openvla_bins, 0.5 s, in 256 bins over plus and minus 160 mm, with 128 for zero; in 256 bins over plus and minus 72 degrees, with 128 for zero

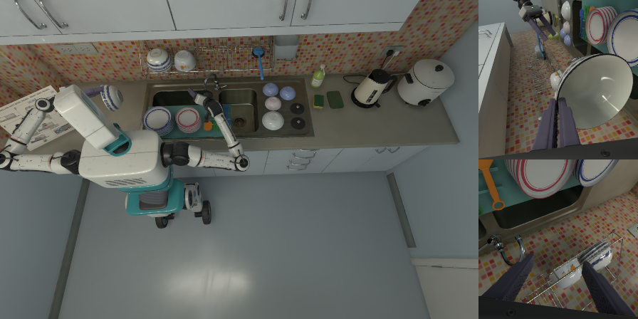R -242 -385 1328, -47 -52 71, -77 -15 -63, 87. L -736 -369 1220, 83 -41 39, -21 41 89, 5. Base. Camera 1350, -2 -39 -92

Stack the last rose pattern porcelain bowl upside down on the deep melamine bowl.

127 128 128 128 128 128 173 127 128 128 128 128 128 0 137 128 122
